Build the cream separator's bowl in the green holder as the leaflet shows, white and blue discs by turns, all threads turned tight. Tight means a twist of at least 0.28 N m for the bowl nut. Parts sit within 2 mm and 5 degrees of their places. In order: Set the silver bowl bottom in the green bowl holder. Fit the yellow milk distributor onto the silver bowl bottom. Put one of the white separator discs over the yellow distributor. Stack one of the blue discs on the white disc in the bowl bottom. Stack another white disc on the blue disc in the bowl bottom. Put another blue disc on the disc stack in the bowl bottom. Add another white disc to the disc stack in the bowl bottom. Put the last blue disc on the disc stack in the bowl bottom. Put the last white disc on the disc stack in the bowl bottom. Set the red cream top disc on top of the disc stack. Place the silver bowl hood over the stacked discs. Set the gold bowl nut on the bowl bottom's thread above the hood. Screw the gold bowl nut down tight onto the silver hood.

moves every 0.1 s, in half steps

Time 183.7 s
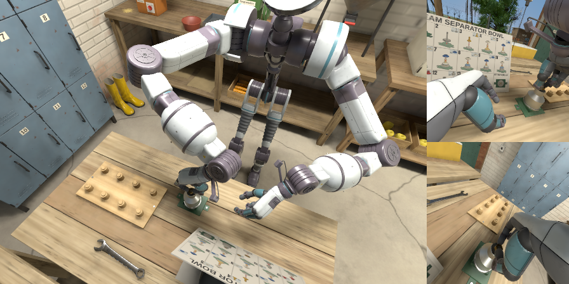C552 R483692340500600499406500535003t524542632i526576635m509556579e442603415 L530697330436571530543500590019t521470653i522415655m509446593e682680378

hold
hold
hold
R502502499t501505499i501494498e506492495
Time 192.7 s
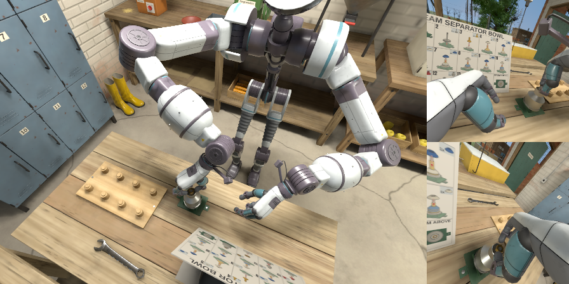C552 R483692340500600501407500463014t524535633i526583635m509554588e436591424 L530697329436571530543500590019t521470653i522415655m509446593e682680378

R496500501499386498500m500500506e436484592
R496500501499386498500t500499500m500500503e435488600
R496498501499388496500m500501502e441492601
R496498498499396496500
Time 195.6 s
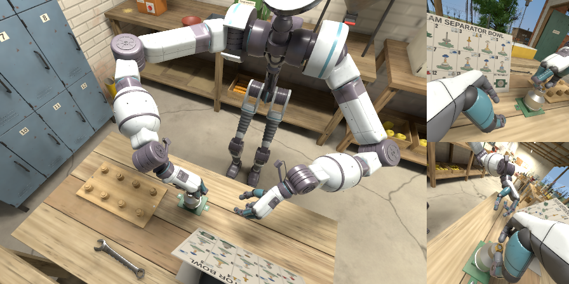C552 R482692339500600500594500465015t524534633i526583635m509555593e419609447 L529697330436571530543500590019t521470653i522415655m509446593e682680378

R500500500500484500500t500503500i500496500
R500500500500470500500t500505500i500495500
R502502499500474500500i500495500
Ri500495500
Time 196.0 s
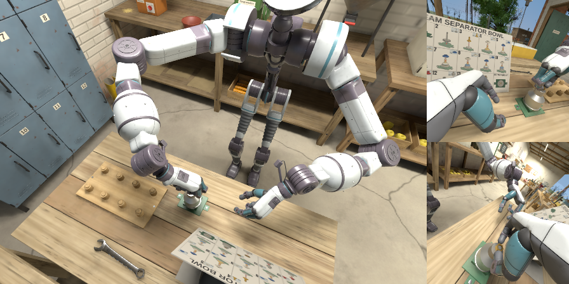C552 R483692339500600500598500478009t524538633i526579635m509555593e421611444 L529697330436571530543500590019t521470653i522415655m509446593e682680378

Ri501495500
Rt500501500i500500499
Rt500502500i500501499
R497500500500502500500t500503500
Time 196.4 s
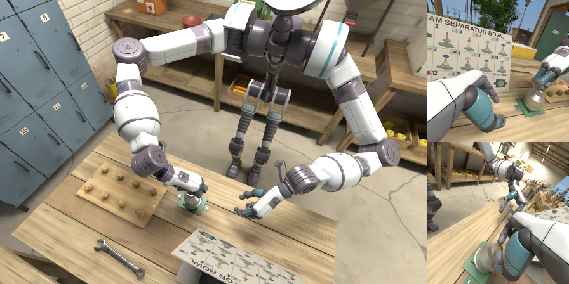C552 R483692339500600500598500479006t524540633i526578635m509555593e421611444 L530697330436571530543500590019t521470653i522415655m509446593e682680378

R497500500500514500500t500504500e495490509
R498500501500530500500t500504500
R498500501500552500500t500499500e482472538
R500500500500566500500t501501499i501496499m500500499
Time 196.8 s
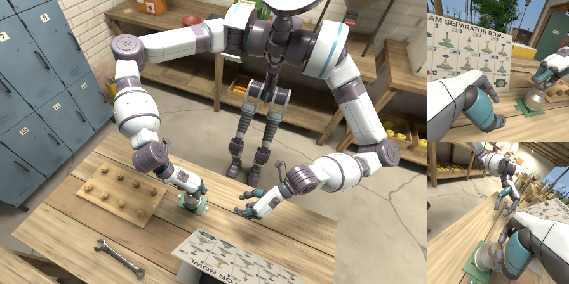C552 R482693339500600501592501460004t523542633i526578635m509555593e419608448 L529697330436571530543500590019t521470653i522415655m509446593e682680378

R500498500499568498500t501505497i501493497m500499496e487446537
R500498500497562500500t501507497i501492497
R500498500498558501500t501507497m500500496
R502498499498556501500t501507497m500500496
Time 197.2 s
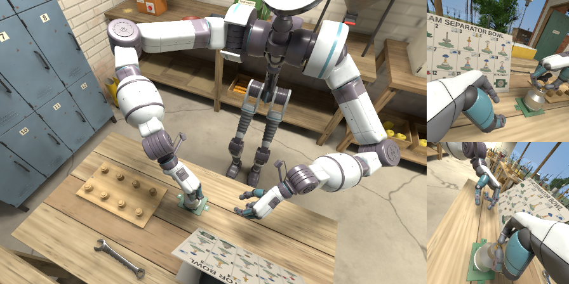C552 R482693339500600501566501425003t524542633i526577635m509554589e417597453 L529697330436571530543500590019t521470653i522415655m509446593e682680378

R502498499498550501500i501492497m500500496
R500500500500546500500m500500496e510458497
R500500500500544500500m500500496e498500507
R498502501500544500500e484540518
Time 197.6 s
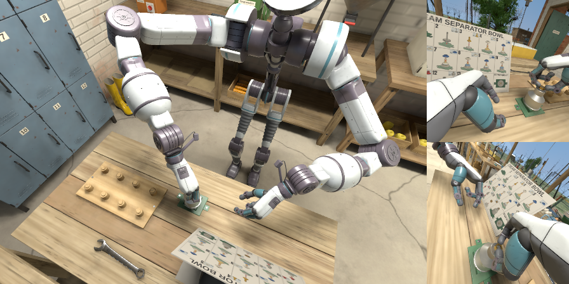C552 R482692340500600501537501407003t524542633i526576635m509554583e419588453 L530697330436571530543500590019t521470653i522415655m509446593e682680378

R500502503498552501500t501508497m500500496e481568518
R498504501501566502500e482586513
R498502501500576503500
R498504501500586503500m500502499
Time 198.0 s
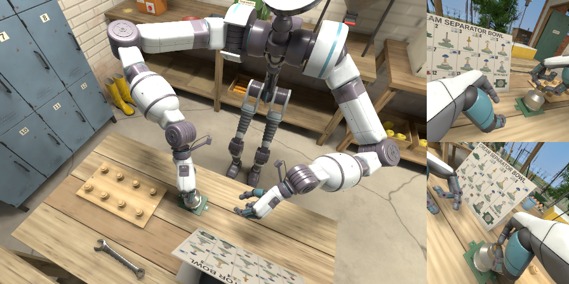C552 R482692340501600501503501400003t524542633i526576635m509554580e416601455 L529697330436571530543500590019t521470653i522415655m509446593e682680378

R500502500500594503500e524520444
R502504499501602502500
R502504499500604503500e545512410
R503504500503604503500
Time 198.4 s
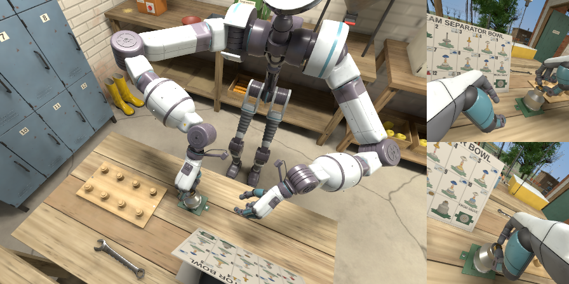C552 R482692340502600499434501425003t524542633i526576635m509556579e422605443 L529697330436571530543500590019t521470653i522415655m509446593e682680378

R504504499503604503500e562504399
R504504499503606503500e568506400
R504504499504604505500e565514412
R506506501505598503500e563504422
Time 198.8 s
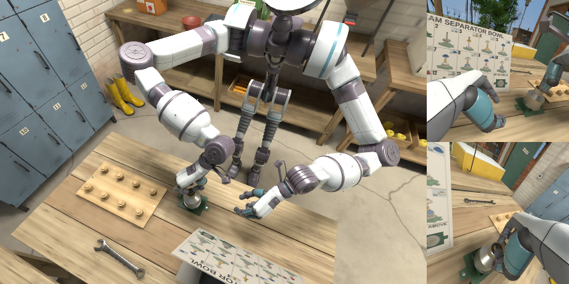C552 R483692340501600498401501487003t524542633i526576635m509556579e433607425 L530697330436571530543500590019t521470653i522415655m509446593e682680378

R504504499506588501500e563474429
R504504499506568501500e553458445
R503502497503548500500e540458464
R502504499503528500500
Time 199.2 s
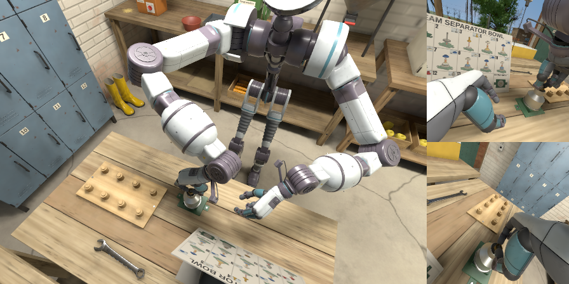C552 R483692340500600499406500535003t524543633i526577636m509556579e443601415 L530697330436571530543500590019t521470653i522415655m509446593e682680378

hold
Ri502491495
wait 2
Rt501504499i501495498
Rt500501500i500499500
R501504502502498499500t500499500i500501500
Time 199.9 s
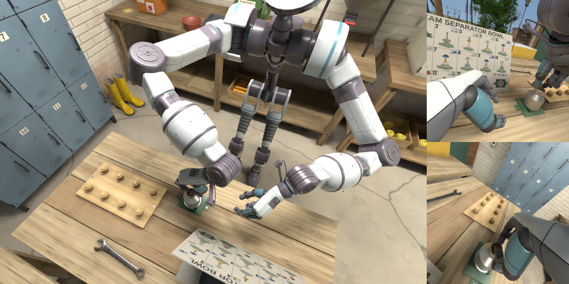C552 R483692340499600499408500540003t524543633i527577636m509556579e444600414 L530697330436571530543500590019t521470653i522415655m509446593e682680378

R501504502502494499500
R501504502502484499500t500498500i499501500
R500502500502470499500i499502500e492486509
R498500501502450499500t500495500i499505500
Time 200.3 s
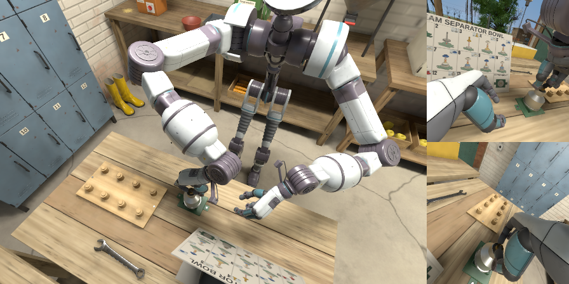C552 R483693340500600500405500530006t524541633i526578636m509556579e443599415 L529697329436571530543500590019t521470653i522415655m509446593e682680378

R498498501502430499500t500493500i499507499m500499506e473472533
R497498503500410500500i500504499m500500507e458464553
R496498501499394498500i500501500m500500507
R494500502499388498500i500499500m500500507e437474586
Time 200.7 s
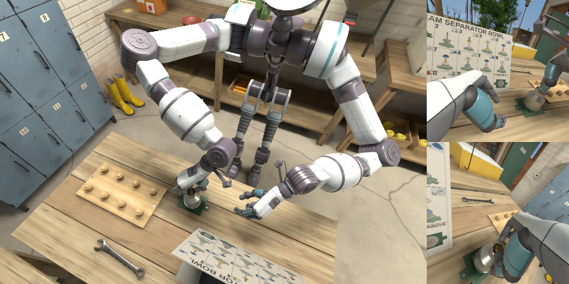C552 R483693340499600501404500472015t524534633i526584635m509556586e436593424 L530697329436571530543500590019t521470653i522415655m509446593e682680378

R494500502500386497500m500499506
R496500501500386497500i500499500m500499505e438488598
R497500500499388496500e444494596
R499498498497398497500e455492584
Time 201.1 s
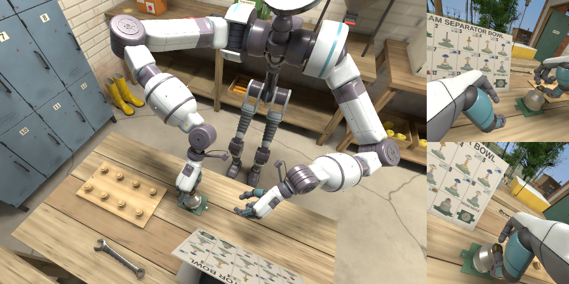C552 R482693340499600502453501412014t524534633i526583635m509554592e424589442 L529697330436571530543500590019t521470653i522415655m509446593e682680378

R497498500497406497500e468486568
R497496497499420496500
R499502498499438496500
R500502497499454496500e505470503
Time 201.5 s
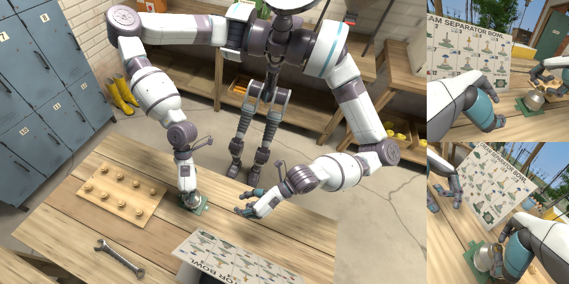C552 R482693340499600501507501400014t524534633i526583635m509554593e420586450 L530697330436571530543500590019t521470653i522415655m509446593e682680378

R499498496500460497500e516452492 Le501496502
R499496496500462497500
R500504500500462497500
R500500497500462497500e495510504
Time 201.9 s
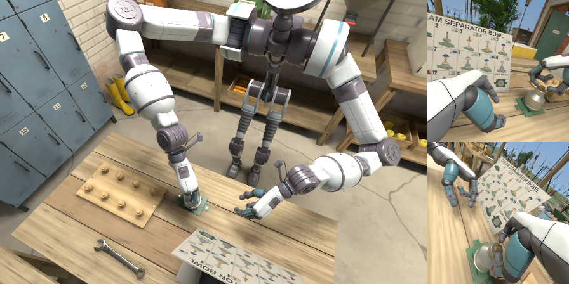C552 R482693340500600500534500406014t524534633i526583635m509554593e423578449 L530698330436571530543500590019t521470653i522415655m509446593e682679378

R499500498502462499500e477552514
R498504501502460499500e466586525
R497496500500460500500e469590526
R498500501500460500500
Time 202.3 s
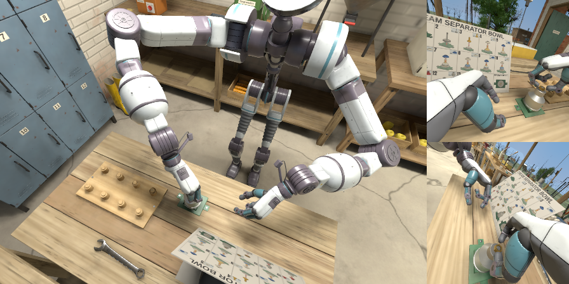C552 R482692339500600500558500419014t524534633i526583635m509554593e418592452 L529697330436571530543500590019t521470653i522415655m509446593e682680378

R500500500500458500500
R501502502502446499500
R501502502500434497500
R500502500500438497500e510550471
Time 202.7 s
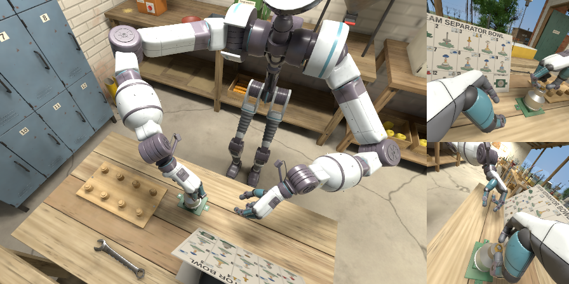C552 R482692339500600500583500445014t524534633i526583635m509554593e417606451 L530697330436571530543500590019t521470653i522415655m509446593e682680378

R499502498500454500500
R502498499500474500500
hold
hold
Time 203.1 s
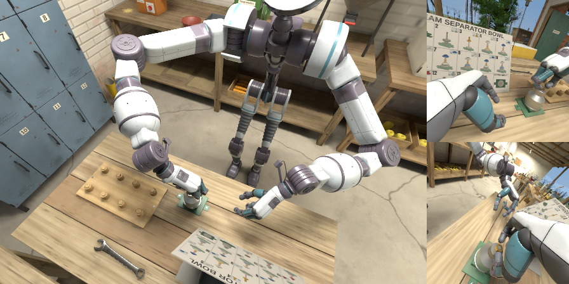C552 R483692339501600500593499464014t524534633i526583635m509554593e419610448 L530697329436571530543500590019t521470653i522415655m509446593e682680378

R498500501501500502500
hold
hold
R500502500500486500500i500499500
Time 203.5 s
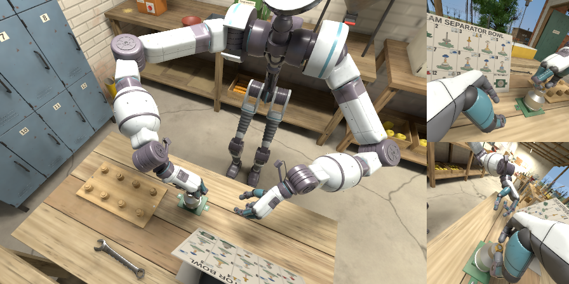C552 R482692339500600500593500464014t524534633i526583635m509554593e419609447 L529697330436571530543500590019t521470653i522415655m509446593e682680378

R500500500500476500500t501504500i501496500
R502502499500480500500i501495500
R500500497i500495500
Rt500502500i500495500
